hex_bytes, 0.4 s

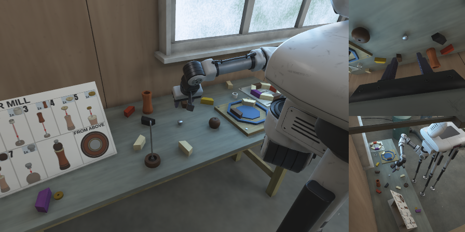R 47 466 776, -11 85 52, -96 5 -28, 51. Base. Camera 617, 1 57 82, 100 -2 0

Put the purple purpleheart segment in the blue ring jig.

917C7F69E6CE8408578A6800800800
